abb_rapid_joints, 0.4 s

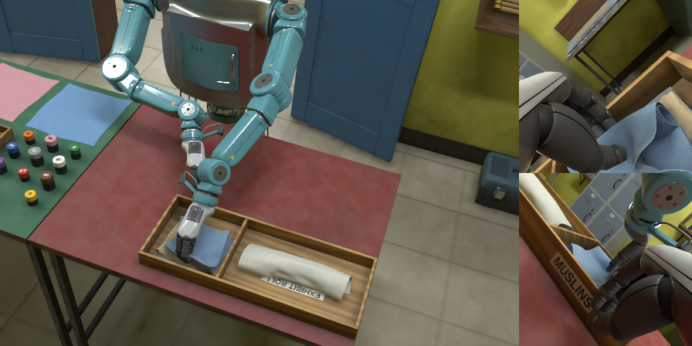R joints 73 -1 -85 80 3 -60 72, 584 153 812, 38 18 -91, 82 39 42, 4, tips 15 37 124, 21 56 125, 4 56 125. L joints 97 13 -120 35 78 -25 45, 795 217 807, 21 1 -98, -98 -1 -21, 18, tips 15 -31 125, 21 -63 125, 4 -63 125. Torso joints 211. Base. Camera 1621 640 2025, -68 -20 -70, -34 94 6
T_ROB_R: MoveAbsJ [72.7,-1.2,-85.4,80.4,2.6,-59.9,72.1], vmax, fine, tool0;
T_ROB_R: g_MoveTo 4.1;
T_ROB_R: Set_thumb [15.1,37.2,124.5];
T_ROB_R: Set_index [21.3,56.4,125.1];
T_ROB_R: Set_middle [4.2,56.2,125.5];
T_ROB_L: MoveAbsJ [97.3,13.3,-120.2,34.7,78.2,-25.3,45.1], vmax, fine, tool0;
T_ROB_L: g_MoveTo 17.9;
T_ROB_L: Set_thumb [14.8,-30.5,124.5];
T_ROB_L: Set_index [20.8,-63.5,125.3];
T_ROB_L: Set_middle [3.7,-63.4,125.2];
Set_torso [210.9];
Set_base [0.0,0.0,0.0];

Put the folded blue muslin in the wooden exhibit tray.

T_ROB_R: g_MoveTo 4.4;
T_ROB_R: Set_thumb [15.1,37.3,124.9];
T_ROB_R: Set_index [21.1,56.8,125.6];
T_ROB_R: Set_middle [4.2,56.2,125.2];
T_ROB_L: MoveAbsJ [96.5,17.6,-118.4,44.0,40.6,-22.0,79.3], vmax, fine, tool0;
T_ROB_L: g_MoveTo 20.3;
T_ROB_L: Set_thumb [14.8,-28.4,124.6];
T_ROB_L: Set_index [20.7,-64.2,125.4];
T_ROB_L: Set_middle [3.7,-64.3,125.2];
Set_base [0.1,0.1,0.0];
